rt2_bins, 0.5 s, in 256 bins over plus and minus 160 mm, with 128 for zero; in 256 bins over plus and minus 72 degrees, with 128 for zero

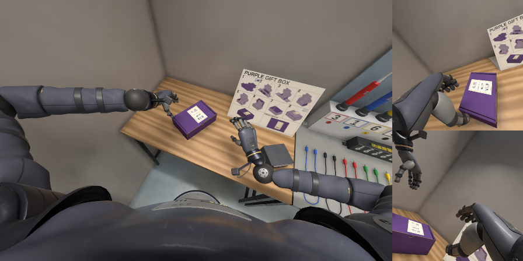R 452 -136 204, 75 34 -57, 55 15 82, 70, tips 15 4 124, 21 90 126, 4 90 125, -12 90 122, -28 92 108. L 526 150 240, 11 -27 -96, -99 10 -14, 70, tips 15 -5 124, 21 -90 125, 4 -89 125, -13 -90 122, -28 -90 108. Base. Head 5 59. Camera 118 6 723, 52 4 -86, 9 -100 0

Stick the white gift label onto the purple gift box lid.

0 126 125 132 128 128 126 29 128 126 128 128 130 128 128 129 128 128 129 128 128 129 127 128 129 131 128 128 128 30 128 130 128 128 127 128 128 127 128 128 127 128 128 125 127 128 128 128 128 128
